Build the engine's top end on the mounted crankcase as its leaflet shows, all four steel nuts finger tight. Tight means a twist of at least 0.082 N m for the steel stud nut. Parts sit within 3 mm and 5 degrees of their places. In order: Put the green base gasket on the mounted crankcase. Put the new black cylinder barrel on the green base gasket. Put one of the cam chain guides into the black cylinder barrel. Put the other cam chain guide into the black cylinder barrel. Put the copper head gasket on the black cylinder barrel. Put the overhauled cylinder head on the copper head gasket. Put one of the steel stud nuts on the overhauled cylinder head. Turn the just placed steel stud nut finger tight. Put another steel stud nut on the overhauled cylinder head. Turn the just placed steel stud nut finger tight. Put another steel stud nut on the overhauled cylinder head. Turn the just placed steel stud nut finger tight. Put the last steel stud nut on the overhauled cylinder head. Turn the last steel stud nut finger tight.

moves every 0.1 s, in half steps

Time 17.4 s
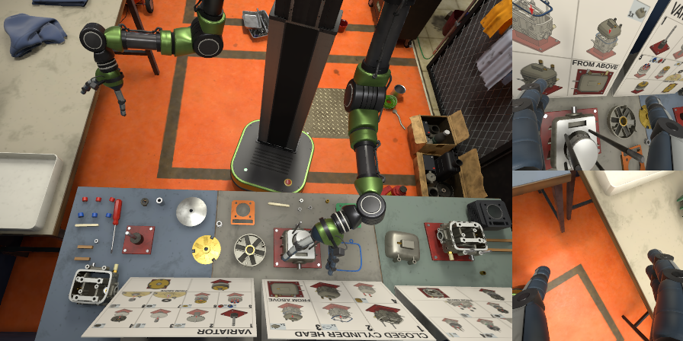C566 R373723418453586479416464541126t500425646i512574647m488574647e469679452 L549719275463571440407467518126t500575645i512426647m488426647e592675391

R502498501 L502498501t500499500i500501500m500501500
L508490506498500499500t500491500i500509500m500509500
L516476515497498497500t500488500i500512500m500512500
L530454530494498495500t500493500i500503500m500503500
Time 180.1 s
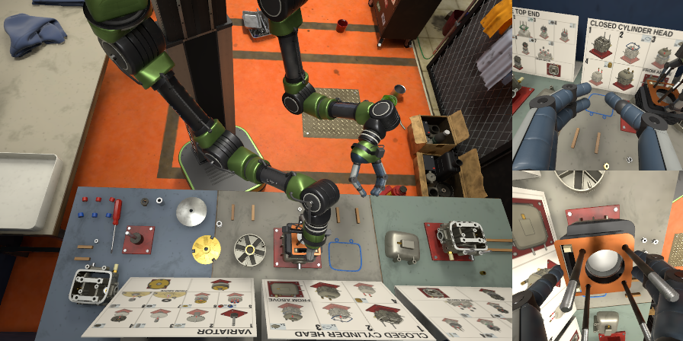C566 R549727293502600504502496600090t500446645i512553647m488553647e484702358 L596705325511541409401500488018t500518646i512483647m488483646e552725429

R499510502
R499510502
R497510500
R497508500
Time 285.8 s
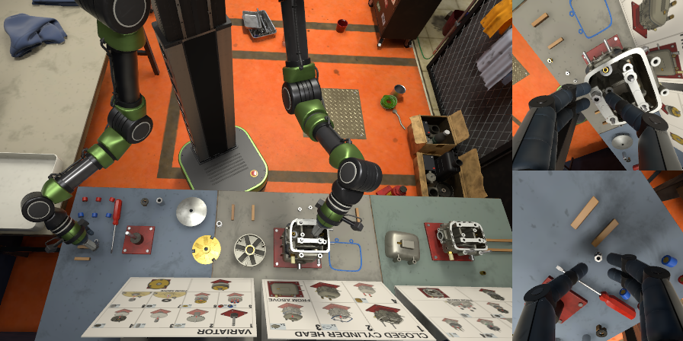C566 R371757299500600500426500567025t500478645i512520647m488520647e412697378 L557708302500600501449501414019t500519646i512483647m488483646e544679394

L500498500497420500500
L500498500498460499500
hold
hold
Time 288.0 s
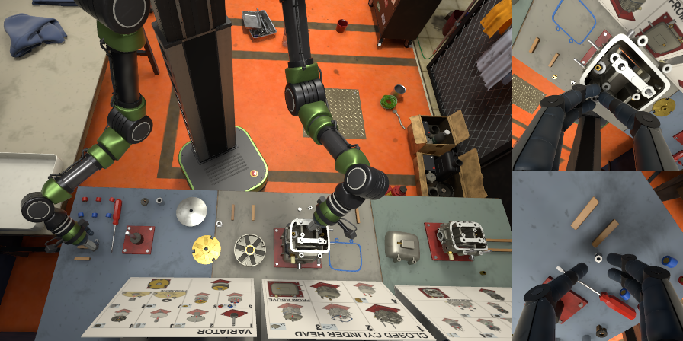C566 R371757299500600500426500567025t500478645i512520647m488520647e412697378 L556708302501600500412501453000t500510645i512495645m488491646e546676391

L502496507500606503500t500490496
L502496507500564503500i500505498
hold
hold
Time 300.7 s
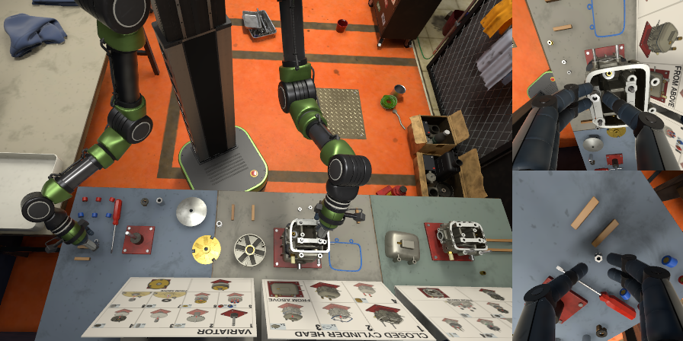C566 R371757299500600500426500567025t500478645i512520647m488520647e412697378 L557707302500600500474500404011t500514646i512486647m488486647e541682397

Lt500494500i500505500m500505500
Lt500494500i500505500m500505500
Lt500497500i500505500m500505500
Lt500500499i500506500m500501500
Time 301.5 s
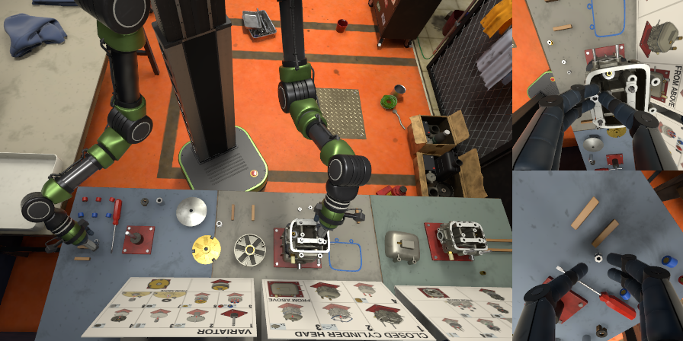C566 R371757299500600500426500567025t500478645i512520647m488520647e412697378 L557707301500600500473500404000t500509646i512494645m488490647e541682397

L501498506500556500500t500490496m500508497
L501498506500596500500t500489495i500505498
L501498506500622500500m500508497
L502498507500630500500t500488495i500506498
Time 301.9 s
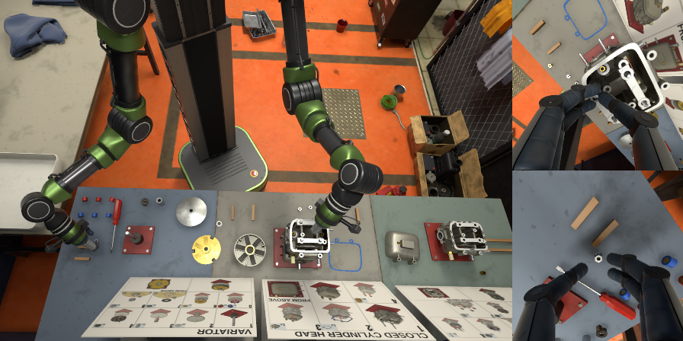C566 R371757299500600500426500567025t500478645i512520647m488520647e412697378 L556708302501600500427501432000t500509645i512494645m488491646e544679394

L502498507500634503500
L502498507500618503500
L502496507500576503500
L503496505500536503500
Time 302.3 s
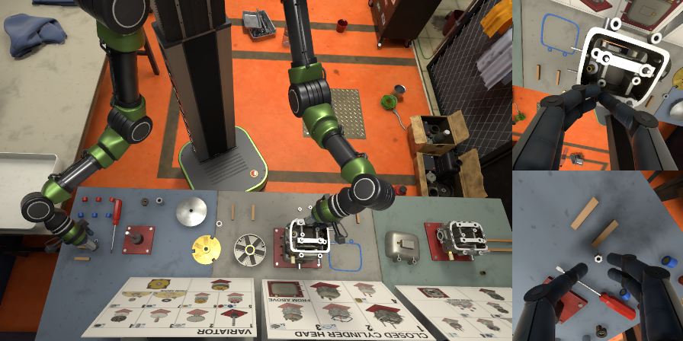C566 R371757299500600500426500567025t500478645i512520647m488520647e412697378 L556708302501600500401501484000t500509646i512495645m488492646e548671386

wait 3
L502498504
hold
hold
L502498504
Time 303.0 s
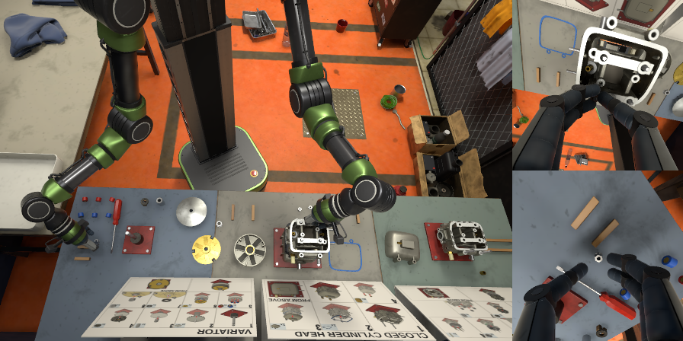C566 R371757299500600500426500567025t500478645i512520647m488520647e413697378 L556708302500600500401500488000t500508645i512495645m488491646e548670385

hold
Lt500491495i500503498m500505497
Lt500499498i500496500m500499499
Lt500508500i500490501m500493500
Lt500510500i500489501m500492500
Lt500510501i500490501m500492501
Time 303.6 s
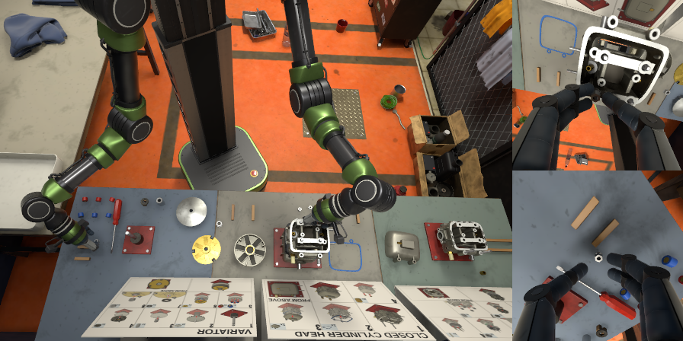C566 R372757299500600500426500567025t500478645i512520647m488520647e413697378 L556707302500600500401500488014t500516645i512485646m488485646e548670385

Lt500505501i500495501
Lt500501500m500498500
hold
L502498501500472500500i500501500
L503498503498430499500
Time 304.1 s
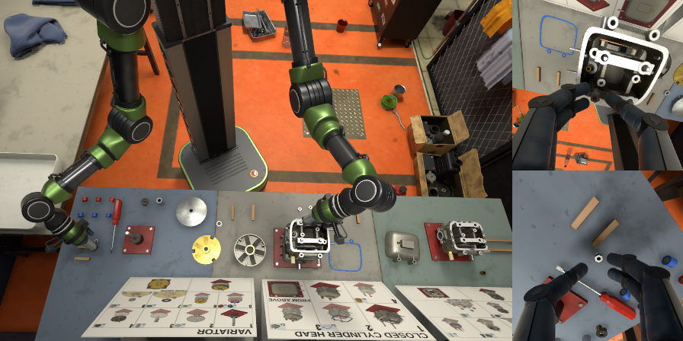C566 R371757299500600500426500567025t500478645i512520647m488520647e412697378 L556707302500600500401500485019t500519645i512482647m488482646e548670385

L505498504498394499500
L505498504500376500500
L502498501499370502500
L503498500497368500500
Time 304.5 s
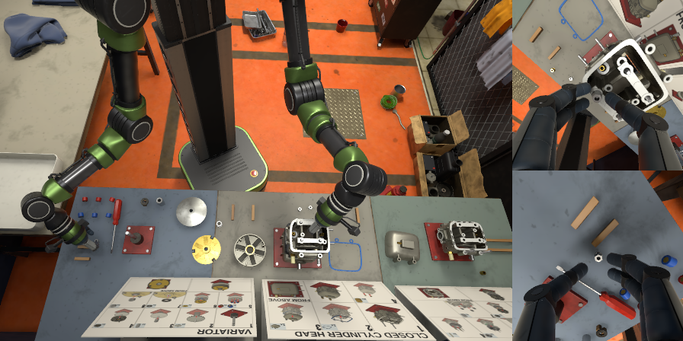C566 R371757299500600500426500567025t500478645i512520647m488520647e412697378 L557707302500600501426501433019t500519645i512483647m488482646e545678393

L500498500497396500500
L500498500497440500500
L500498503498476499500
hold
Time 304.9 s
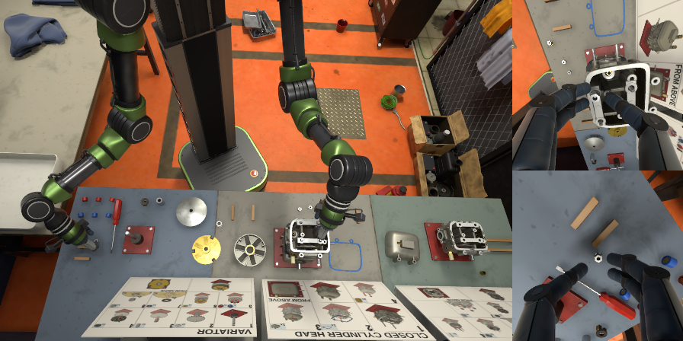C566 R371757299500600500426500567025t500478645i512520647m488520647e412697378 L557707302500600500473500404019t500519645i512483647m488482646e542682397

hold
L500500503
Lt500496500i500506499m500504500
hold
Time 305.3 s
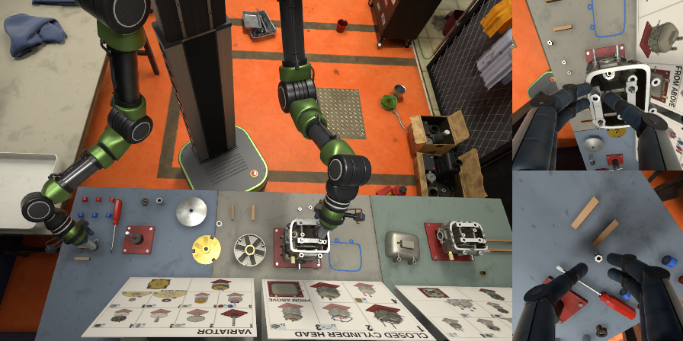C566 R371757299500600500426500567025t500478645i512520647m488520647e412697378 L557707302500600500473500404015t500517645i512485647m488484646e541682397

Lt500496500i500505500m500504500
Lt500496500i500504500m500504500
Lt500496500i500504500m500504500
Lt500496500i500505500m500504500
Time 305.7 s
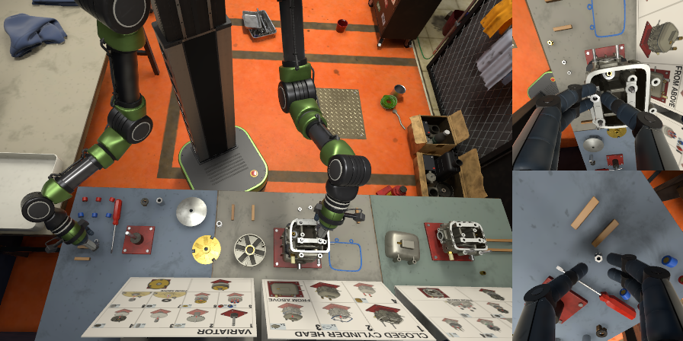C566 R371757299500600500426500567025t500478645i512520647m488520647e412697378 L557707302500600500473500404007t500513645i512490646m488488646e541682397

Lt500495500i500505500m500505500
Lt500495500i500505500m500499500
Lt500498499i500501499m500502499
Lt500495497i500503498m500505498
L502498504500510500500t500494496i500504497m500507497
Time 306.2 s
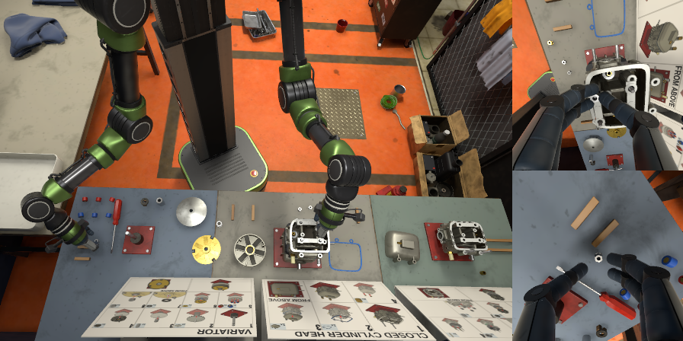C566 R371757299500600500426500567025t500478645i512520647m488520647e412697378 L557707301500600500473500404001t500510645i512493646m488489647e541682397

L501498506500548500500i500504498
L501498506500588500500t500493497i500504498m500506498
L501498506500618500500i500505498
L501496506500630503500t500491497m500505498
